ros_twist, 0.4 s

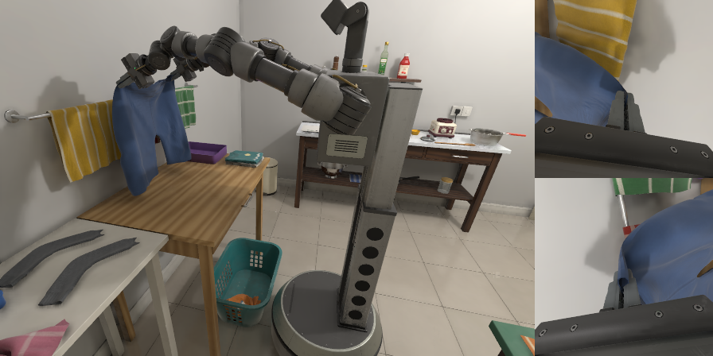R 874 -233 612, 88 -2 -48, -48 1 -88, 3. L 881 97 611, 88 -2 -48, 48 -1 88, 3. Base. Camera 129 993 714, 18 -89 -42, -98 -21 2

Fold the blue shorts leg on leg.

right_twist: {linear: {x: 0.006, y: -0.001, z: -0.001}, angular: {x: 0.00, y: -0.01, z: 0.00}}
right_gripper: {position: 0.000}
left_twist: {linear: {x: 0.006, y: 0.001, z: -0.003}, angular: {x: 0.00, y: -0.01, z: 0.00}}
left_gripper: {position: 0.000}
cmd_vel: {linear: {x: 0.000, y: 0.000}, angular: {z: 0.000}}
